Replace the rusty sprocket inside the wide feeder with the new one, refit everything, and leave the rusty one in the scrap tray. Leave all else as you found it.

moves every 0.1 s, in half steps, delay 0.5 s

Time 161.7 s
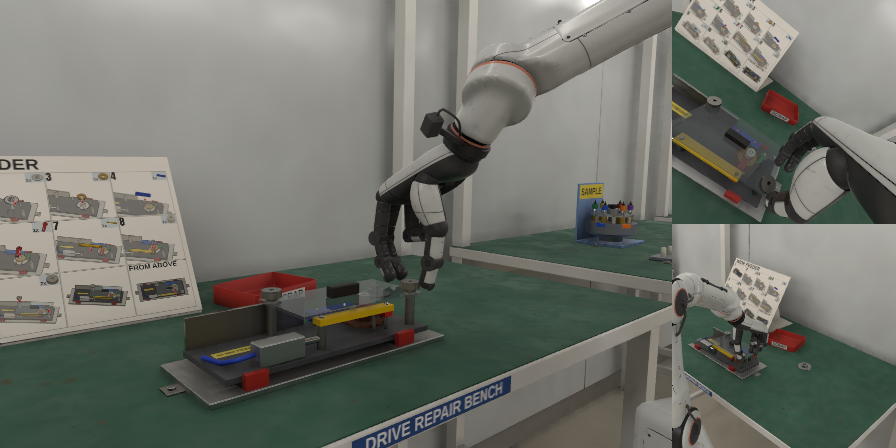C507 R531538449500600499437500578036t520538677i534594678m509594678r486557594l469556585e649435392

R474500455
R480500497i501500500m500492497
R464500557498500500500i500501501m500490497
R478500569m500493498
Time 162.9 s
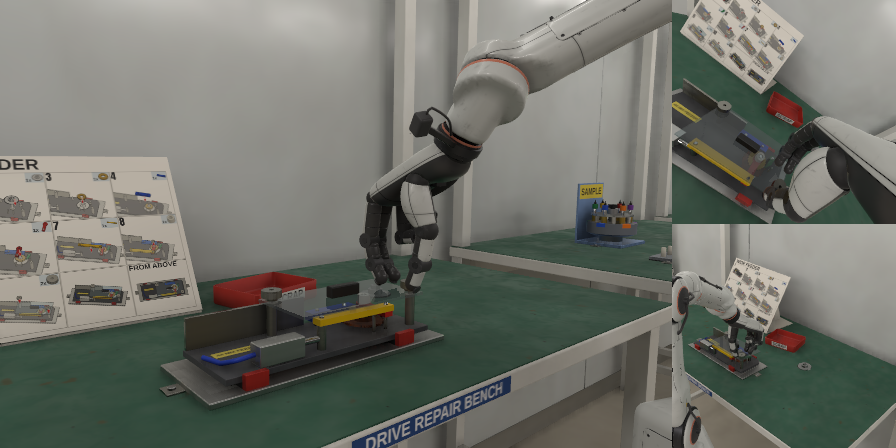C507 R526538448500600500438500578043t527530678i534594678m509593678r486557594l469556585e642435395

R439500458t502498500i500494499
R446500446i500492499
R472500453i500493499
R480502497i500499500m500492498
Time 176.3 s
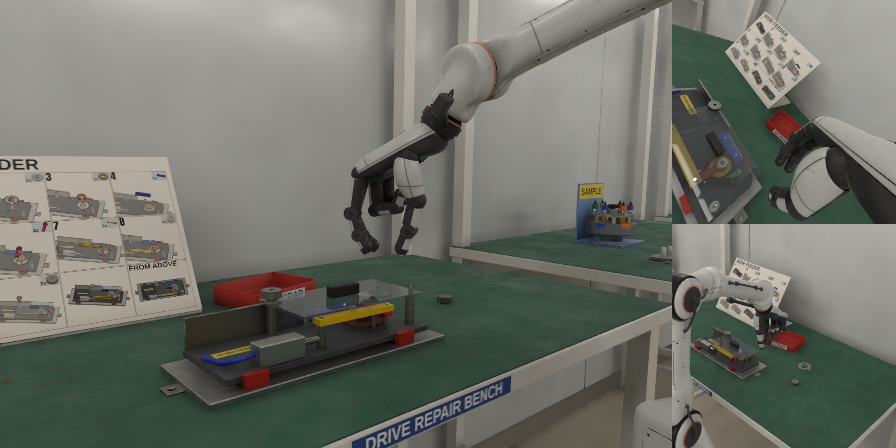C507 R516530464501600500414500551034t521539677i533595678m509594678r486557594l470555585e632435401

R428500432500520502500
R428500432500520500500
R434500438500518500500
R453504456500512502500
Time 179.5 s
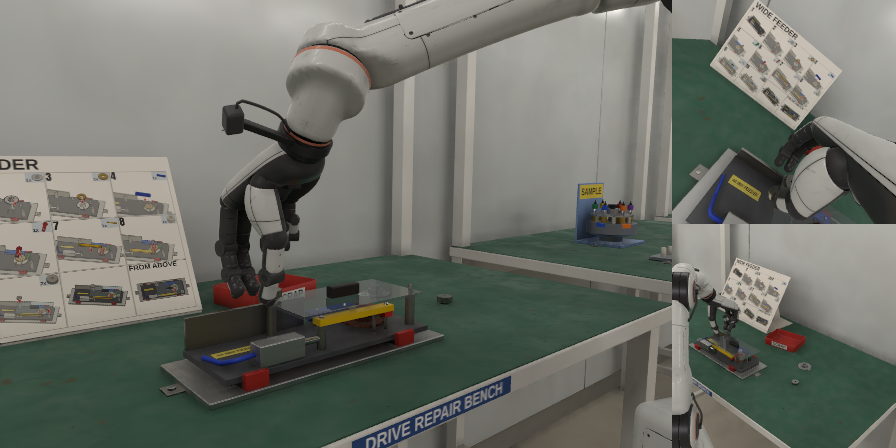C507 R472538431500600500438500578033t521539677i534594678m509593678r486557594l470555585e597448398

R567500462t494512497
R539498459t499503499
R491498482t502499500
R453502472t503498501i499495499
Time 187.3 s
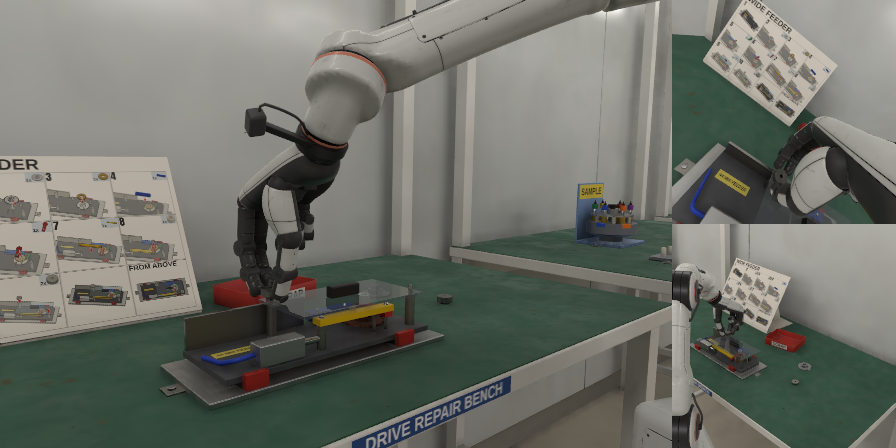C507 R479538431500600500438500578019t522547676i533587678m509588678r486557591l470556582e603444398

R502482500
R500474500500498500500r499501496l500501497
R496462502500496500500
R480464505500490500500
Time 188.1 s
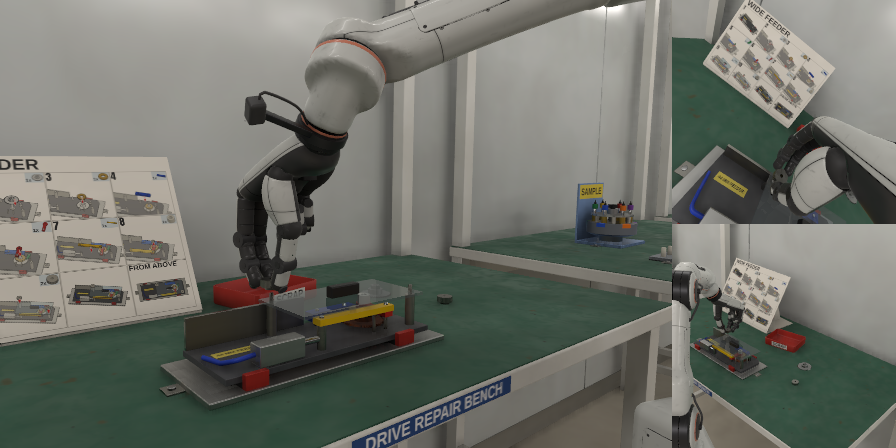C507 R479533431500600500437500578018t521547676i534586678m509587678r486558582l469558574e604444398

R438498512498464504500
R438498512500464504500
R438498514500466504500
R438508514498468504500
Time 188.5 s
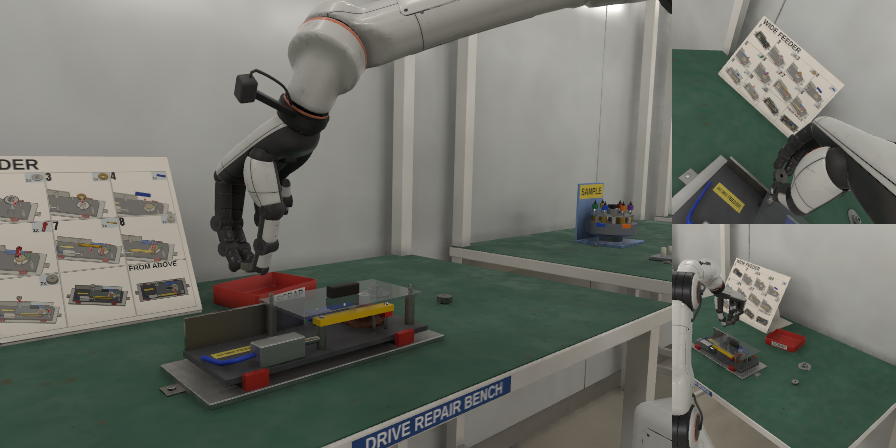C507 R469530433501600501424500565019t521547676i533586677m509587678r486560580l469559572e597448401

R440524512498468504500
R452546510498474504500
R470566505498484504500
R488574502500492504500
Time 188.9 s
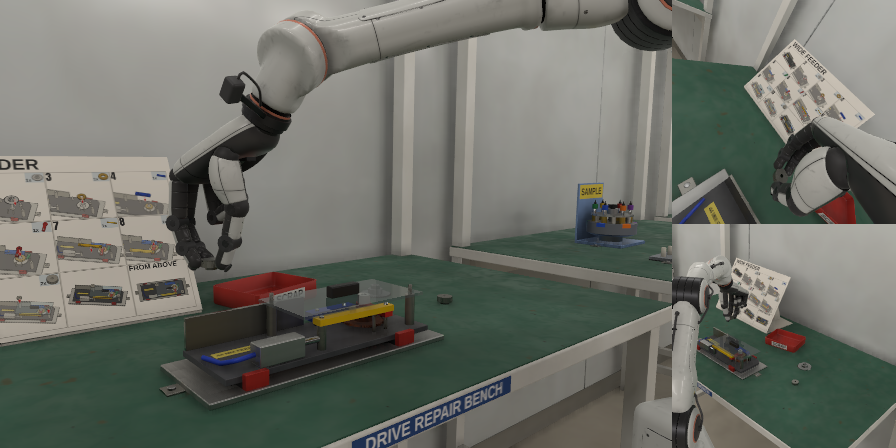C507 R455529435501600501409501542019t521547676i533586677m509587678r486560580l469559572e586456406

R498570502
R502556500
R504538500
R504520500
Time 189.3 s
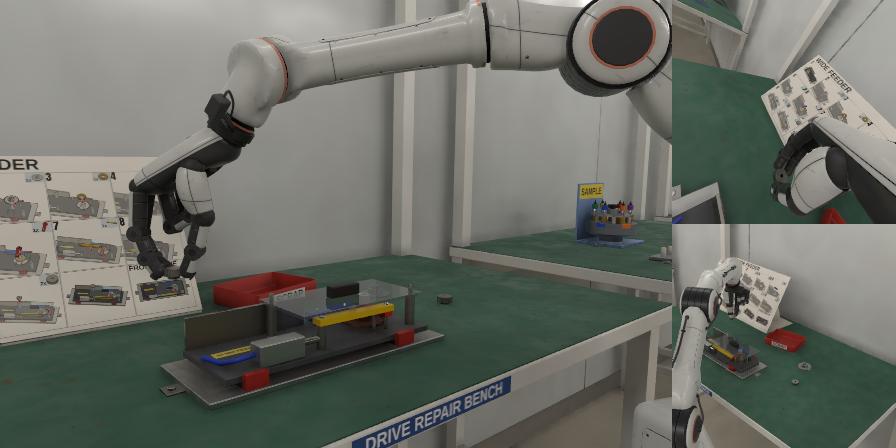C507 R443537438501600500402501521019t521547676i533586677m509587678r486560580l469559572e576468411

hold
hold
hold
R502498498
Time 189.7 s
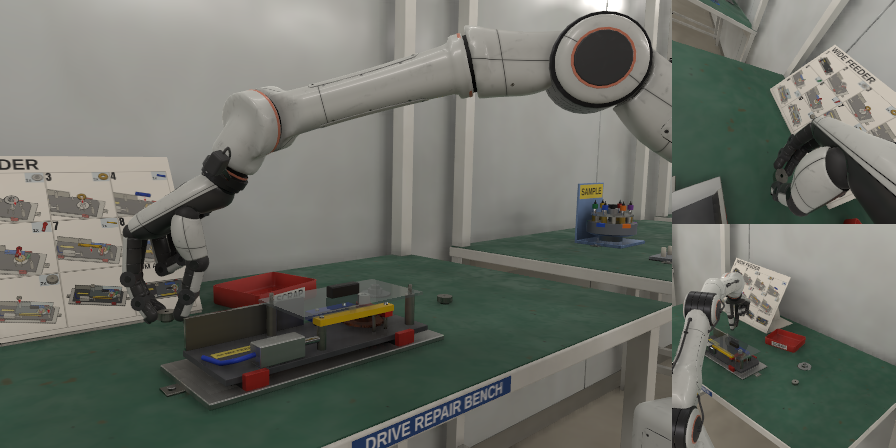C507 R442551438500600500402500519019t521547676i533586677m509587678r486560580l469559572e574470412

R502504498
R502512500
R502516500
R502514500
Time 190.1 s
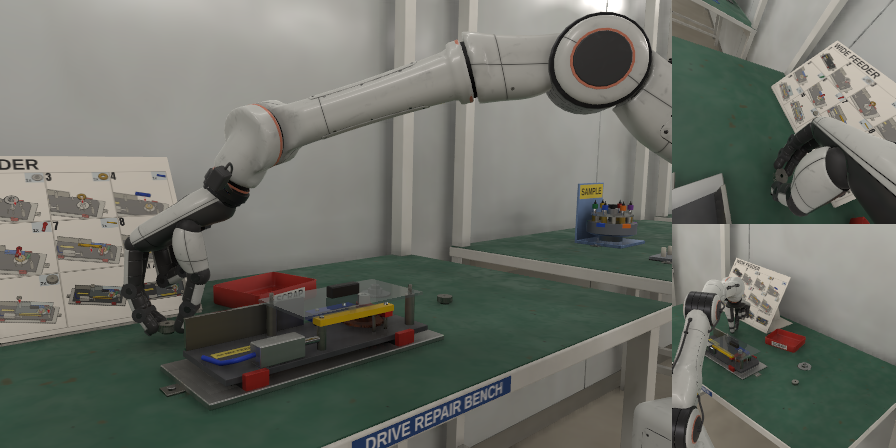C507 R442553438500600500402500519019t521547676i533586677m509587678r486560580l469559572e574470412

R502508498
hold
hold
R502500500
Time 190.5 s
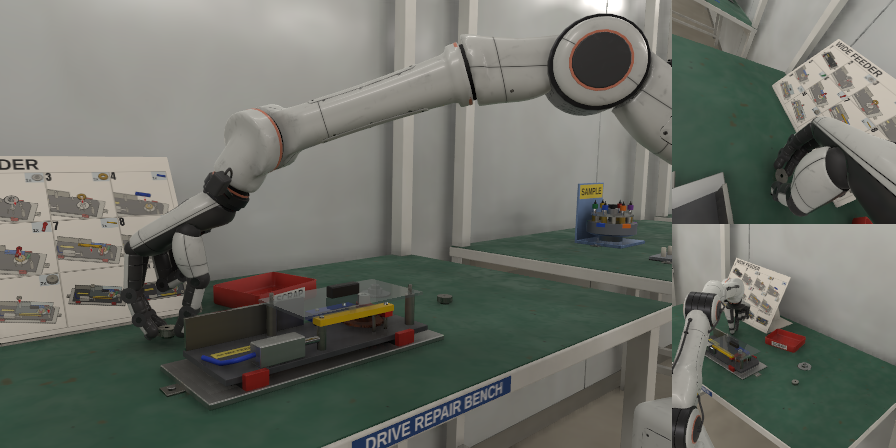C507 R442556438500600500402500519019t521547676i533586677m509587678r486560580l469559572e574470412

hold
Rt500509498i499496499m500496498
Rt499500500i500500501m500499500
Rt500499500i500501500m500501500
Rt500498500i500501500m500501500
Rt500498500i500502499m500502500
Rt500497500i500503500m500502500
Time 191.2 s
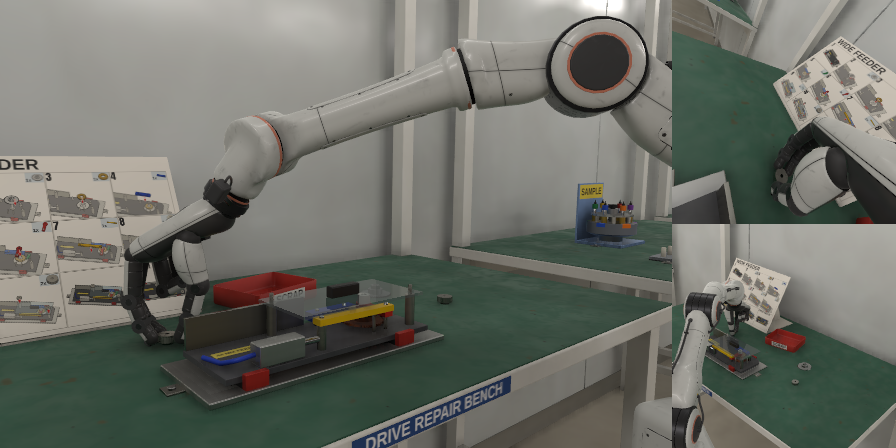C507 R442557438500600500402500519019t521547676i533586677m509587678r486560580l469559572e574471412

Rt500492500i500506499m500505499r500500504l501498505
Rt500491500i500506500m500506499r500498505l500498505
Rt500491501i500502501m500504500r500496507l501497508
Rt500493501i500500501m500501501r500498508l501498506
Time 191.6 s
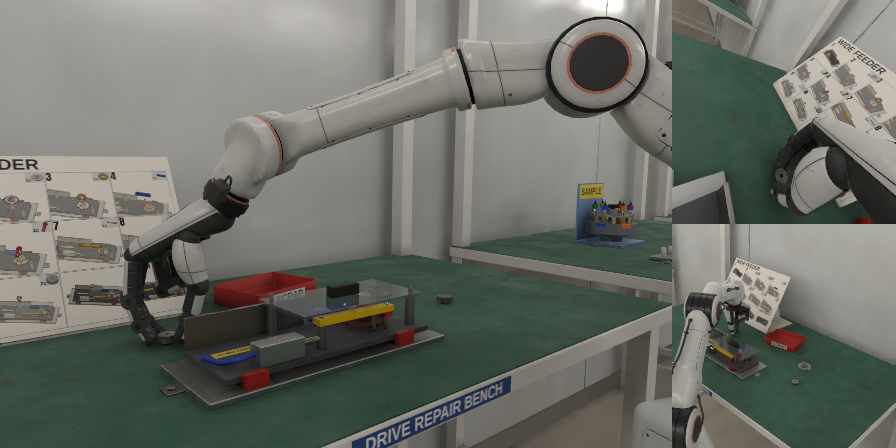C507 R441557438500600500402500519022t521546676i534589678m509589678r486560580l469559572e574471412

R504492500m500499501l500500504
R504484498t500504499i500498499m500499499r500501506l501500504
R502470500t500503500i500500499m500499500r500500503
R500458500t500503500r500500503l501500502
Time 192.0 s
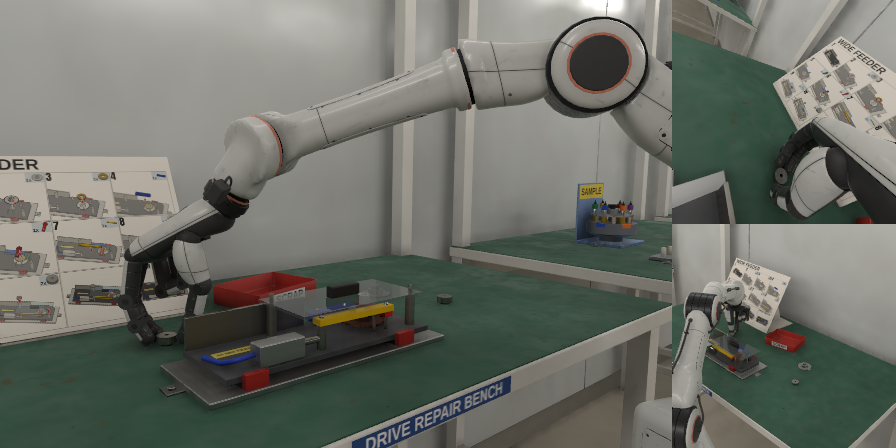C507 R442557438500600500402500519034t521540676i534595677m509595677r486559584l469557576e574471412

R502452500i500501501r500500501l500500501
R502454498i500500501
R504454498
R504450500
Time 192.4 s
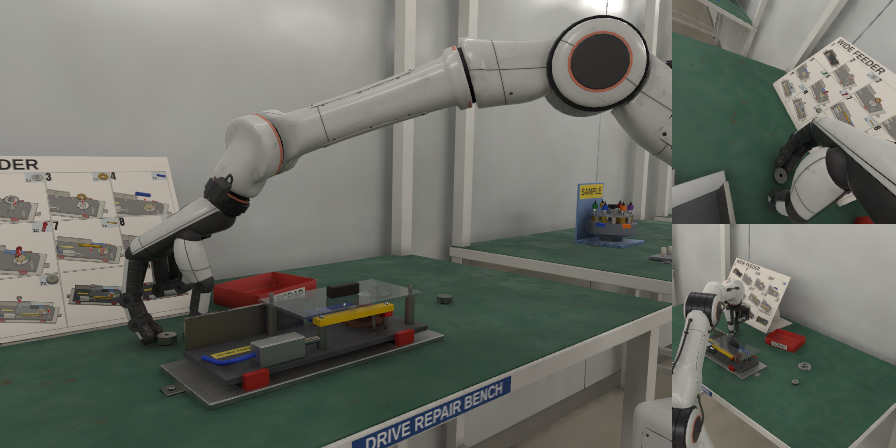C507 R442555438500600500402500519035t521537676i534593678m509594677r486557592l470556583e574470412

R516440499500504500500
R536430499500512500500
R560438498500520500500
R582460499500526498500
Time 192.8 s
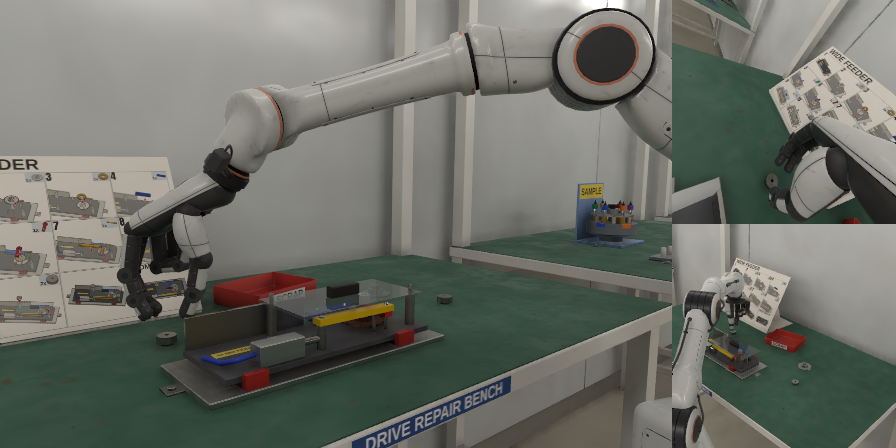C507 R442547438500600500402500519035t521538677i534594678m509594678r486557594l470556584e575469411

R596484501500530498500
R602494501500532498500
R604498501500534498500
R604500501500534496500
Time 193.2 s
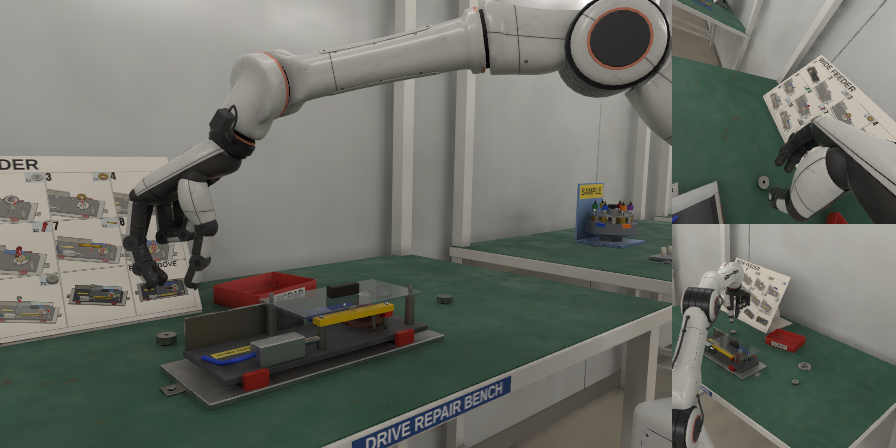C507 R447533438499600500403499526034t521538677i534594678m509594678r486557594l470556584e584459409

R604500499502532496500
R602500499502532494500
R598500501500532494500
R590502501500528496500
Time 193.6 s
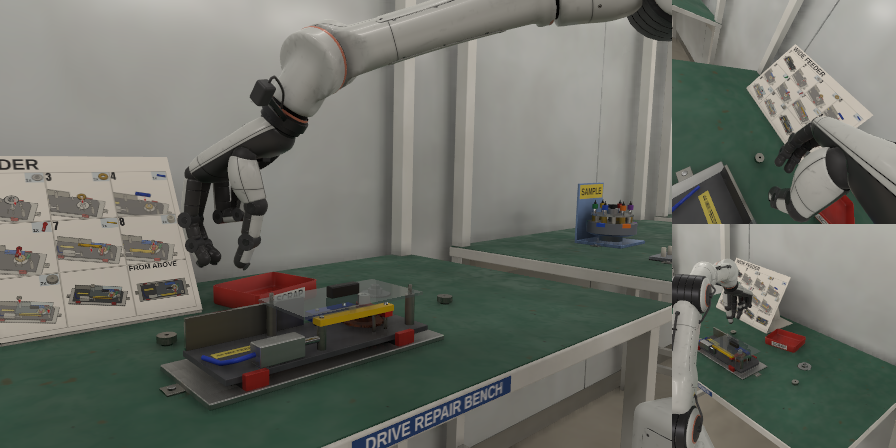C507 R467529438498600500412498547034t521538677i534594678m509594678r486557594l470556584e602445404

R570506500500522496500
R540512499500512496500
R518514499500506494500
hold
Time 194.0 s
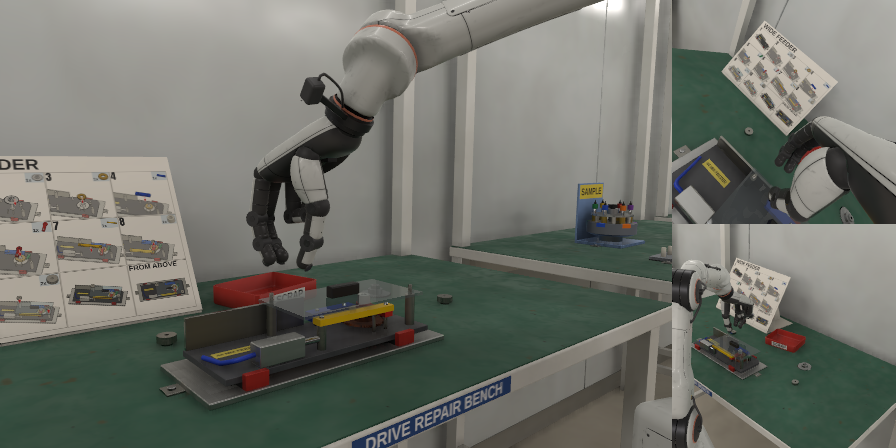C507 R490529438498600500427499568034t521538677i534594678m509594678r486557594l470556584e619438399

hold
hold
hold
R502500500
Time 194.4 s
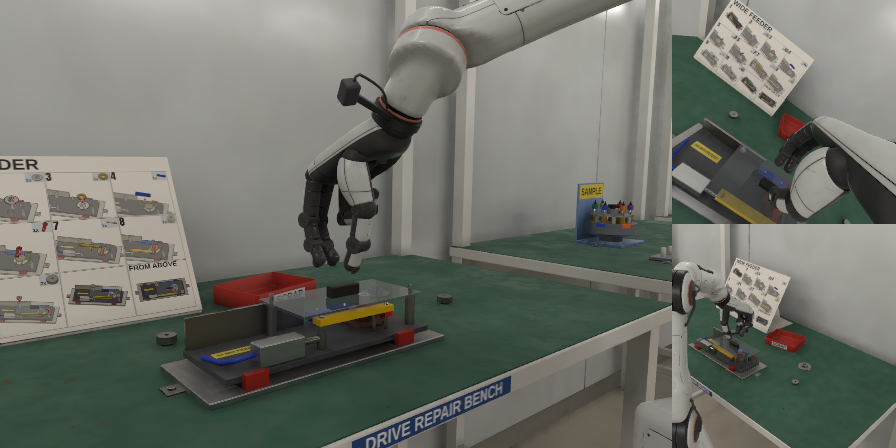C507 R502531438498600500437499578034t521538677i534594678m509594678r486557594l470556584e625436398

hold
R502502502
hold
hold
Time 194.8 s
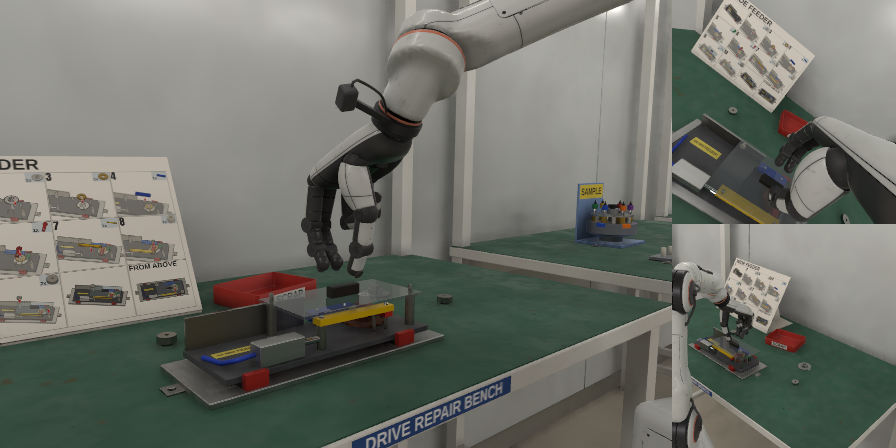C507 R502531438500600500438500578034t521538677i534594678m509594678r486557594l470556584e625437398

hold
R504506500t500501500i500499500m500499500
R504514498t500505499i500496499m500497499r500500499l501500499
R504524498t500502500i500497500m500497500r499500500l501500500
R502526498t500503499i500498499m500498499
R502522500t501508498i499496499m500496499r500500497l500500498
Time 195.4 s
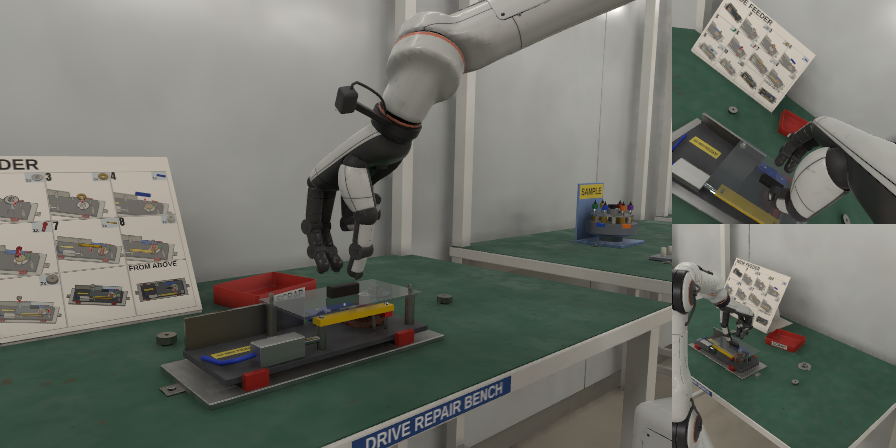C507 R503532438500600500437500578034t521538677i534594678m509594678r486557594l470556584e625437398

R502512500t500499500i500499500m500499500r501500500l500500501
R502504500t500505499i500497499m500497499r500500499l500500499
Rt500509498i500495499m500495498r500501496l500501497
Rt500498501i500501501m500500501r500500501l500500501
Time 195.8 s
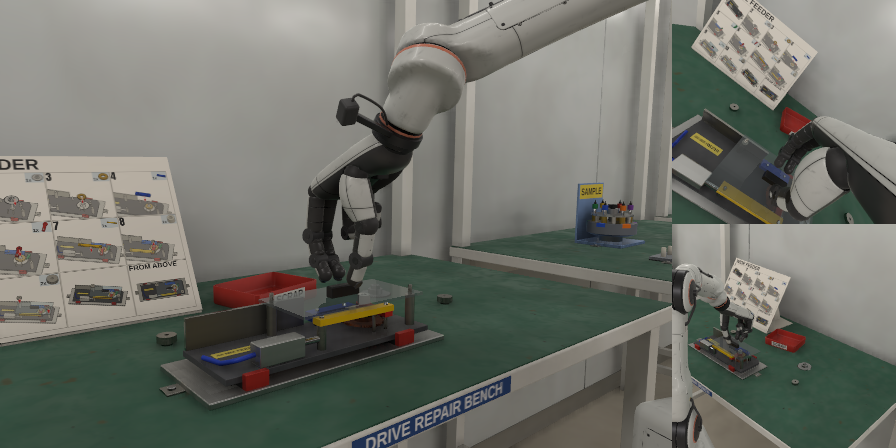C507 R503537438500600500437500578028t521541676i534591678m509591678r485557594l470556584e623437398

Rt500501500i500499500m500499500r500501500l501500500
Rt499492503i500504501m500504502r500500503l500500502
Rt500496501r500500502l500499501
hold
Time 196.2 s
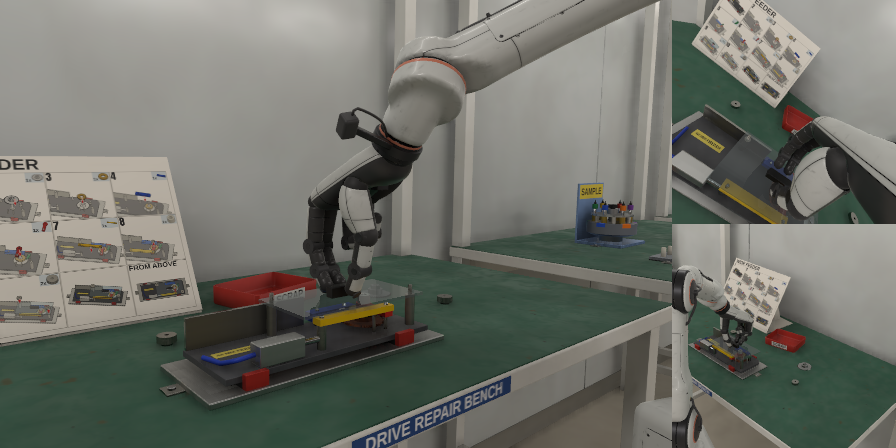C507 R503539438500600500437500578018t522548675i533587677m509587676r486557591l470556583e623437398

R502496502
Rl501500500
hold
hold
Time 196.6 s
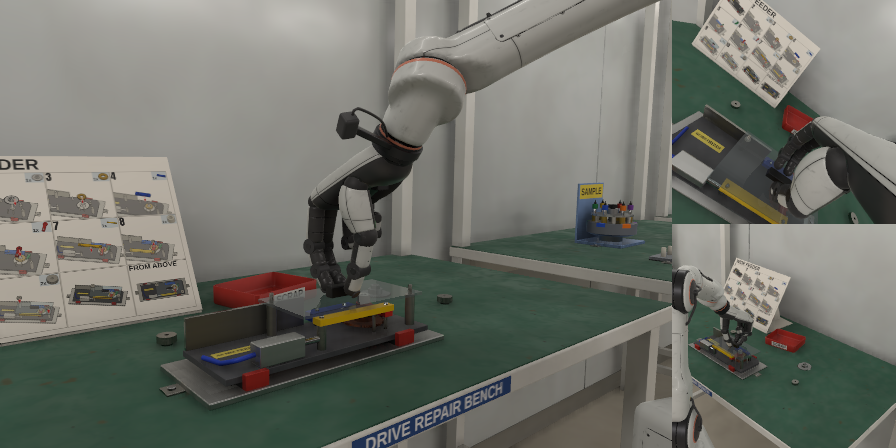C507 R503539438500600500437500578025t521543677i533589678m509589678r486557593l469556584e623437398

Rt500505500i500496500m500495500
hold
Ri500496500m500495500
Rt500504500i500496500m500495500
Rt500504500i500496500m500495500
Ri500495500m500495500
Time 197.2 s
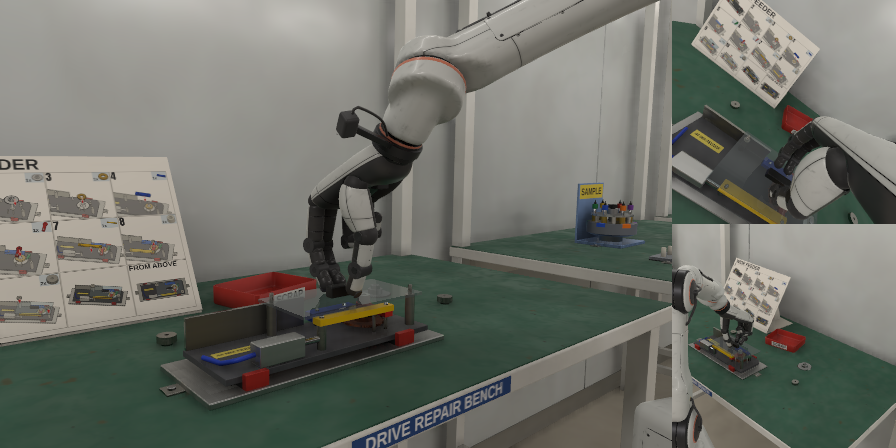C507 R503538438500600500437500578026t522542676i533590678m509590678r486557594l470555584e623437398

Rt500499500i500495500m500499500
Rt500501500i501500500m500498499
Rt501511497i499497498m500494497r500500498l500500499
Rt502522493i498493497m500490496r500500496l501500496
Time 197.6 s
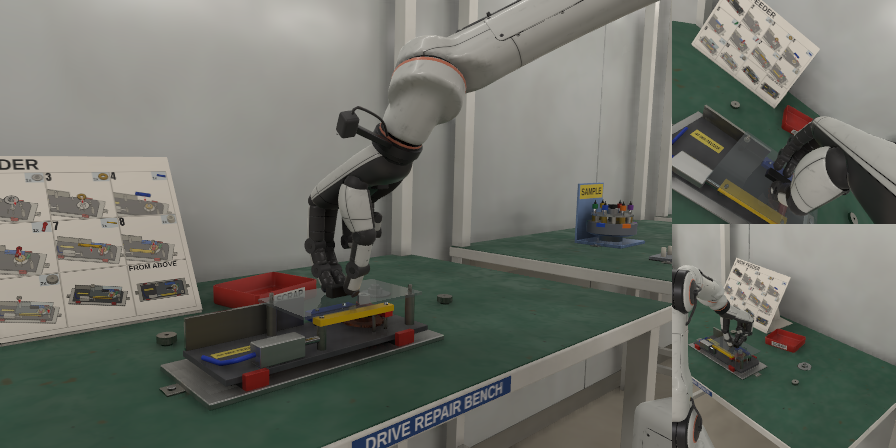C507 R503538438500600500437500578014t522548677i533584678m509583678r486557594l470555584e623437398

Rt502529490i497488496m499487494r500500496
Rt502527490i498488496r500500496l501501496
R502496500m499486493r500500496l501501496
R502492500i498488495r500500496
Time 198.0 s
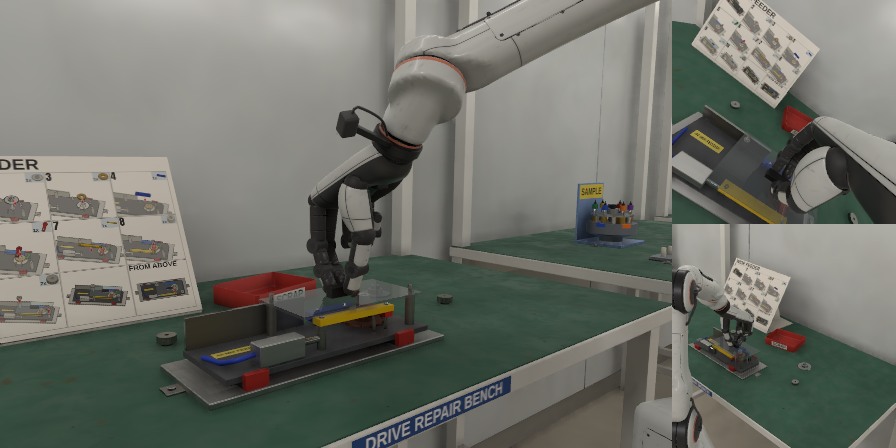C507 R503538438500600500437500578012t522548677i534581678m509581678r486557594l470555584e623437398

R502484500r500501496l500501497
R500474500r499501496l500501497
R500466502
R502458508r499501496l500501497
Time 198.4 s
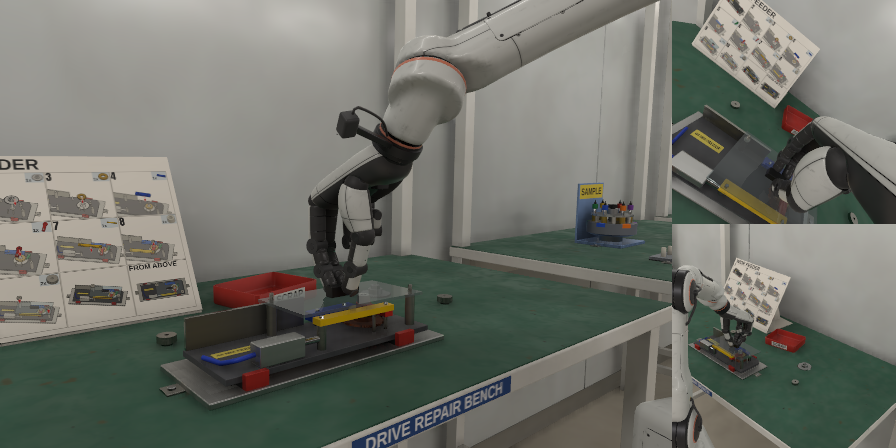C507 R503538438500600500437500578008t522551676i533581678m509581678r486557589l470556580e623437398

R503462532
R502476568
R501488594r500502498l500501499
R501494604
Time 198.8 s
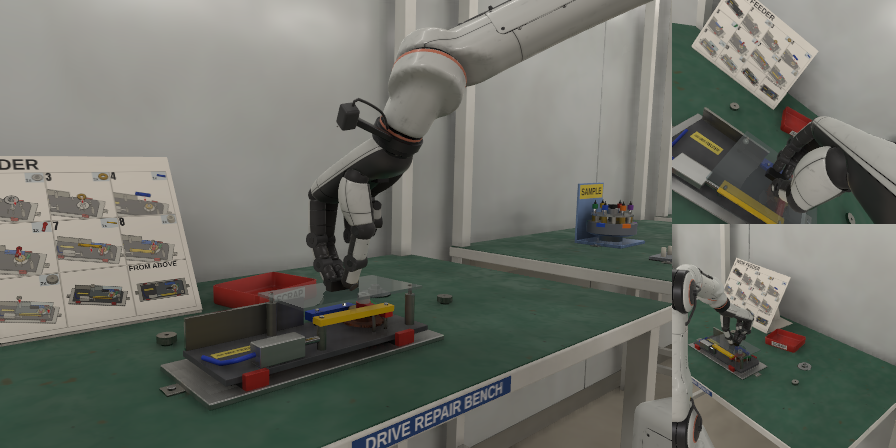C507 R503535438500600500437500578008t522551676i533581677m510581678r486558585l470557576e624437398

R501496604502500502500
R501498606i498488496r500502499
R501498606502500502500
R501498606
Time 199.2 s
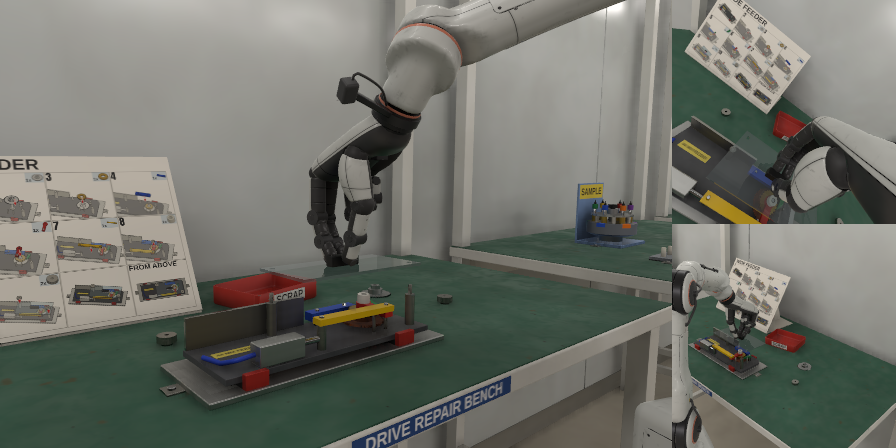C507 R503528446500600500437500578008t522551676i533581677m510581678r486558581l469558573e625437399

R501498606
R503496604
R503496604
R501496604
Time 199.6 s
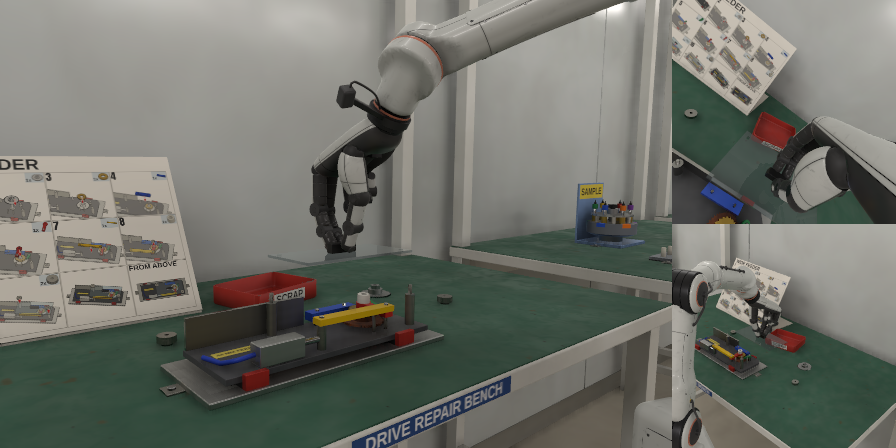C507 R503528472501600499437501578008t522551676i533581678m510581678r486561580l469559573e618439407

R501498604
R501498604
R501498604
R501496604
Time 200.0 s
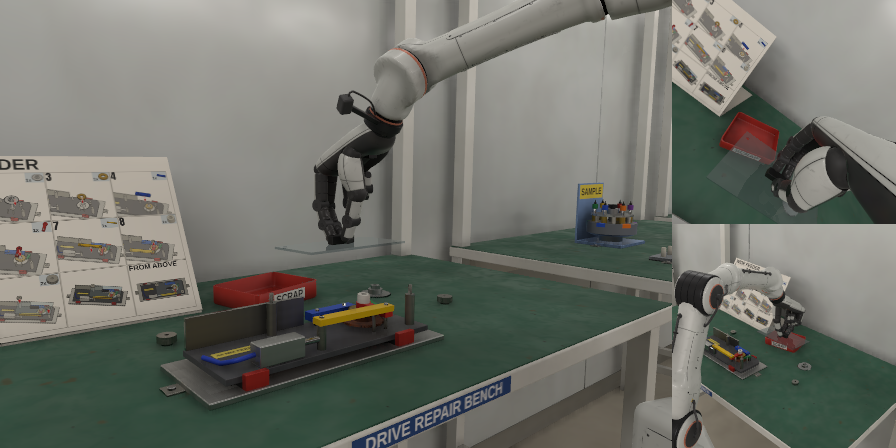C507 R503528495501600499437501578008t522551676i533581678m510581678r486561579l469559573e611444417

R501500602
R501510598
R501530584
R502556564
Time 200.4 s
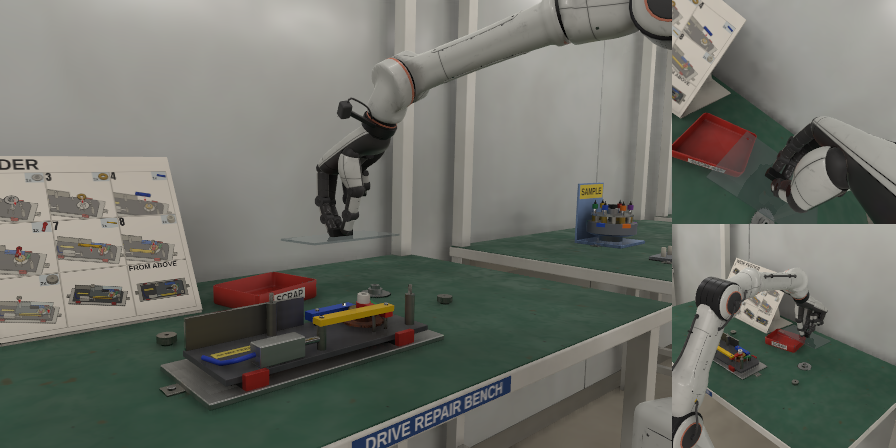C507 R503528516501600499437501578008t522551676i533581678m510581678r486561579l469559573e606450426

R501572536
R500574514
R500560500
R502540498
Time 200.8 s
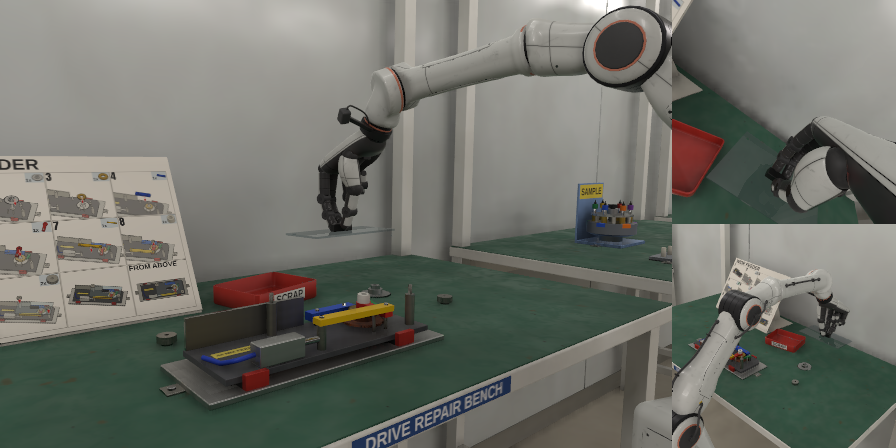C507 R503530541501600499437501578008t522551676i533581678m510581678r486561579l469559573e598466444

R502522498
R500508498
hold
hold
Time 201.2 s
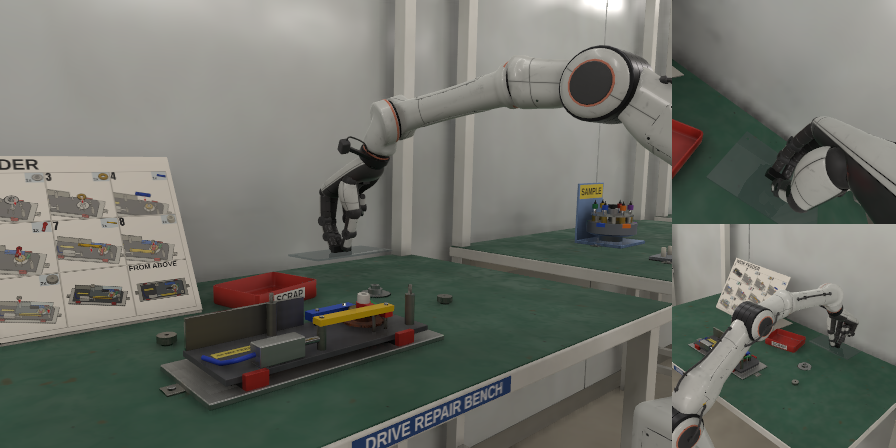C507 R503546548501600499437501578008t522551676i533581678m510581678r486561579l469559573e596471448

hold
hold
R504496498
R504496496
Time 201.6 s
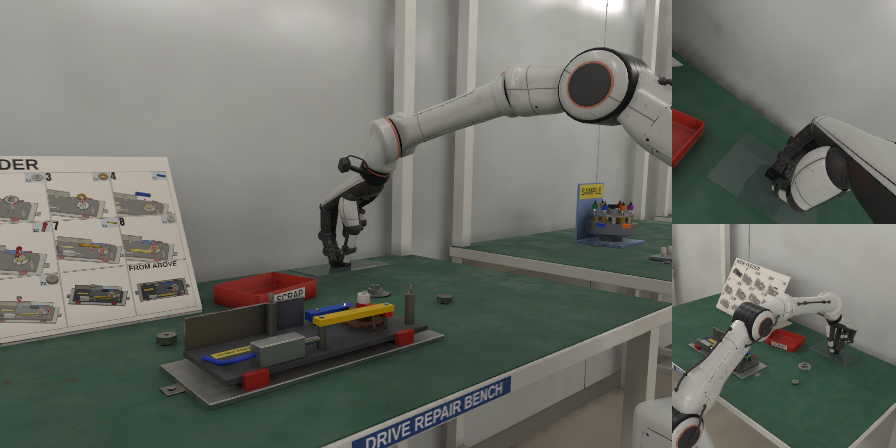C507 R503550548500600500437500578008t522551676i533581678m510581678r486561579l469559573e596471448

Rt503526490
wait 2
R502502500
R502512500
R502518498
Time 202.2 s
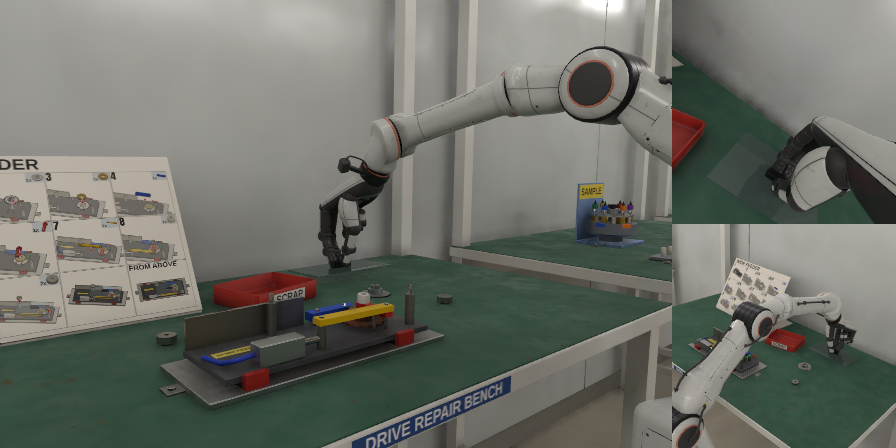C507 R503550548500600500437500578008t522551676i533581678m510581678r486561579l469559573e596470448

R502518498
R502514498
R504510500
hold
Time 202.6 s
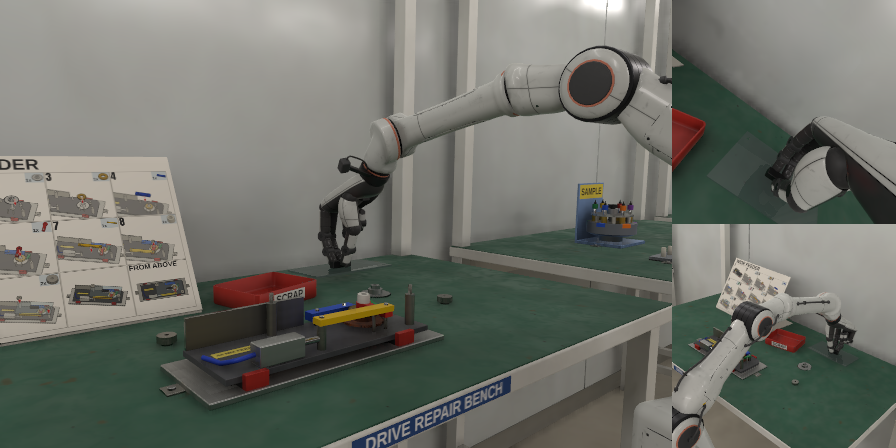C507 R503551548500600500437500578008t522551676i533581678m510581678r486561579l469559573e596471448

hold
R502498498
hold
Rt502520493i498491496m498489495
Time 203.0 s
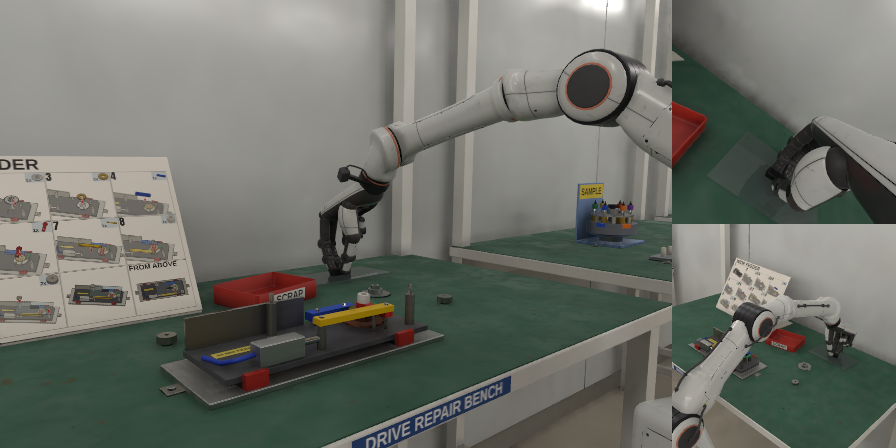C507 R503555548500600500437500578008t522551676i533581678m510580678r486561579l469559573e595472448

Rt501507498i500497499m499496499
Rt500499500i500501500m500501500
Rt500499500i500501500
Rt500499500i500502500m501502500
Rt500498500i500502500m500502500
Rt500495500i500506500m500508500r500499502l500499502
Rt500493500i500507500m500508500l500500504
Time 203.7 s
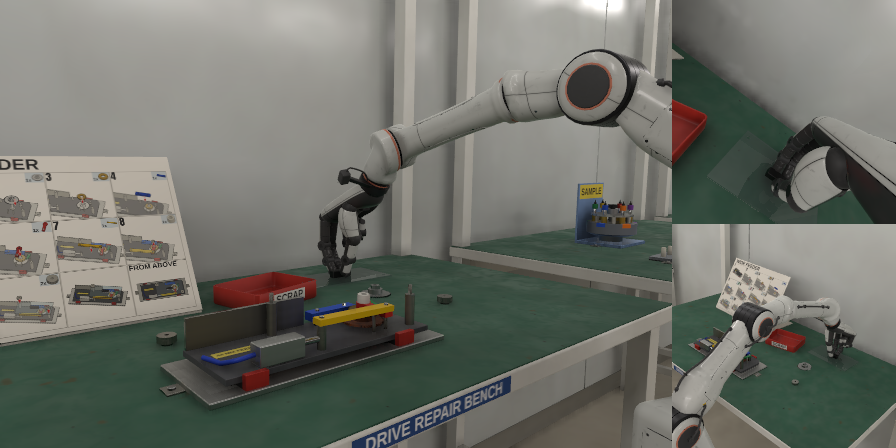C507 R503556548500600500437500578010t522550676i534581678m509581678r486561579l469559573e595472448

Rt499496500i500505500m500506500r500497508l500498504
Rr500498505l501497508
Rm499500500r500496506l501498506
R502486498r500497505l500501504
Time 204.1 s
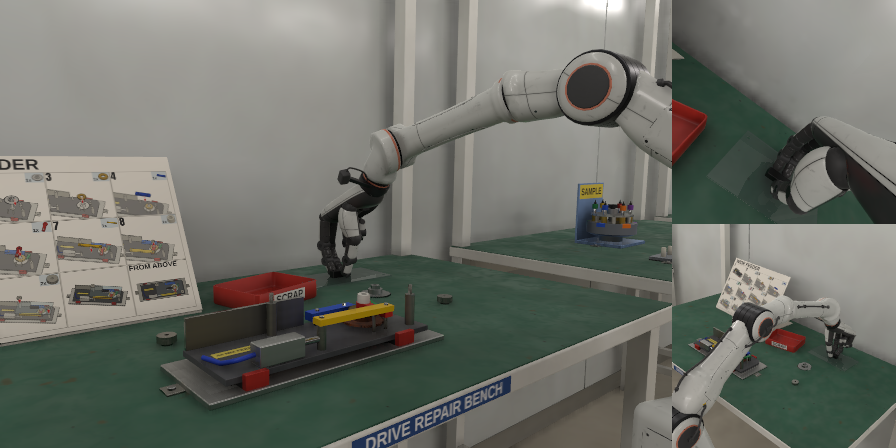C507 R503556548500600500437500578017t522547677i534585678m510585678r486561580l469559573e595472448

R502470498l501500503
R502450500r500500503
R502436500r500501502
R502420498r500501502l500499501
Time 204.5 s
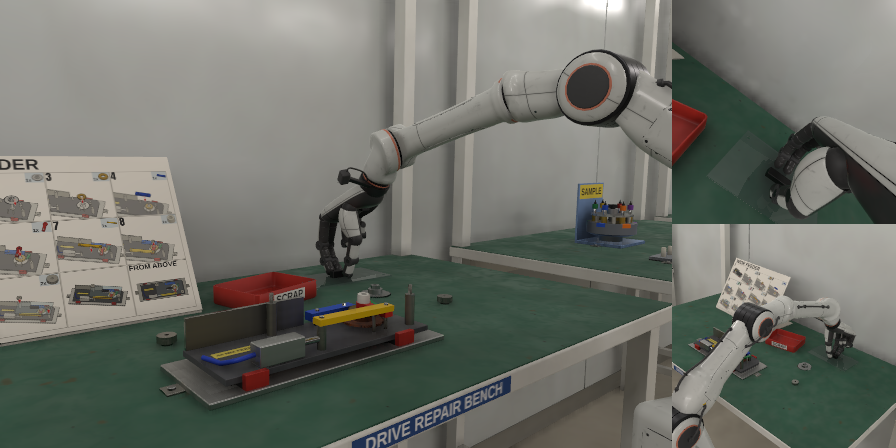C507 R503556548500600500437500578026t521543677i534590678m509591678r486558587l469556581e595472448

R504416498r500501502
R504434498
R502462500
R500484500
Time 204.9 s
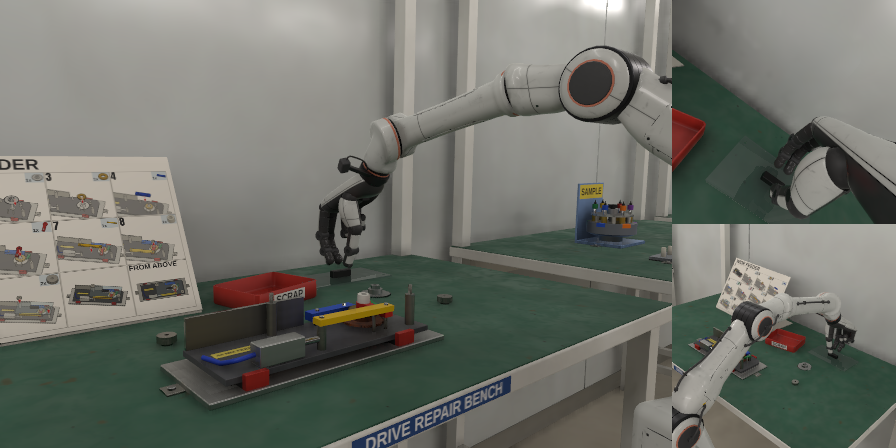C507 R503549548500600500437500578026t521543677i534590678m509590678r486555591l470556584e596471448

R502494498
hold
hold
Ri500501500
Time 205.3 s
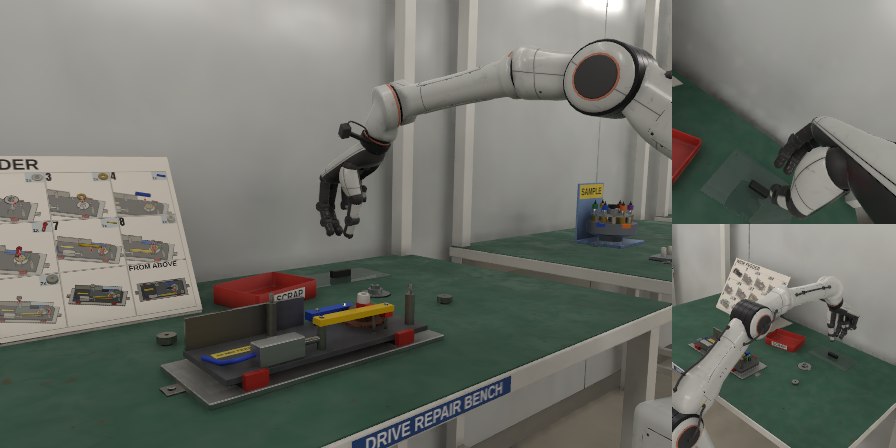C507 R503533548500600500437500578026t521543677i534590678m509590678r486557593l469555584e597469447

Rt500494501i500509502m500495496
Rt499476503i497528504m498479479
Rt500460503i492544502m499474455
Rt501456499i493544497m500479441
Rt501464495i492530494m502493452
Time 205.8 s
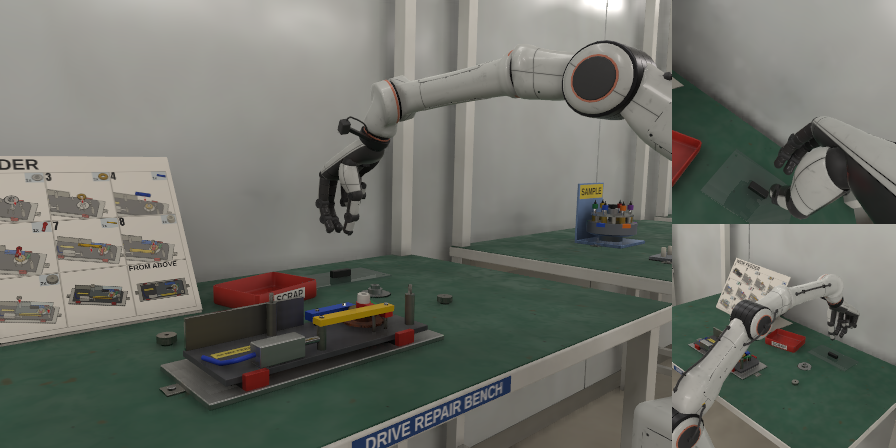C507 R503532548500600500437500578026t521543677i534590678m509590678r486557594l469555584e596469447

Ri494515495m501500476
Ri496506498m501500491
hold
hold
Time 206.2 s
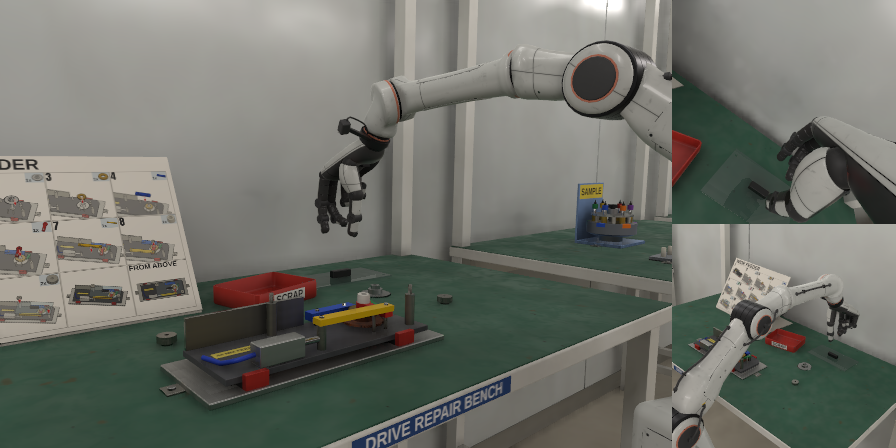C507 R503532548500600500437500578063t521512680i529627682m507565643r486557594l469555584e597469447

R504496486t500508501i500497501m500500499
R505496468t500513501i500492502
R504496442t500516501i500489502
R505496420t500513500i500489501
